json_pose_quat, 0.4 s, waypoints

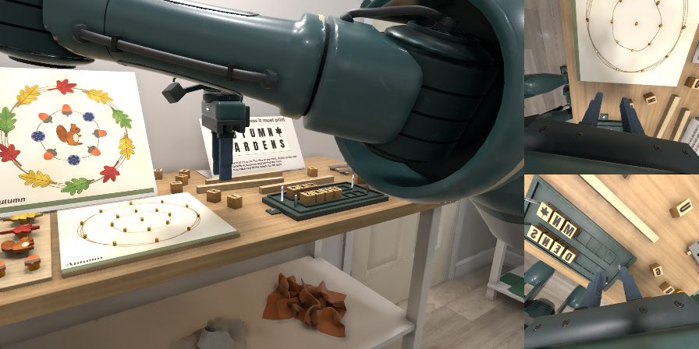R 413 -75 85, 1 0 -100, 80 -60 0, 32. L 404 244 92, 1 1 -100, 99 -15 1, 32. Base. Camera -133 480 234, 83 -49 -25, -51 -86 2
{"right": {"position": [0.413, -0.075, 0.085], "rotation": [0.000, -0.894, -0.448, -0.003], "gripper": 0.032}, "left": {"position": [0.404, 0.244, 0.092], "rotation": [0.000, 0.758, 0.653, 0.006], "gripper": 0.032}, "base": [0.000, 0.000, 0.000]}

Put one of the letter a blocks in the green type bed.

{"right": {"position": [0.384, -0.165, 0.060], "rotation": [0.001, -0.995, -0.097, 0.002]}, "left": {"position": [0.404, 0.243, 0.092], "rotation": [0.001, 0.758, 0.652, 0.005]}}
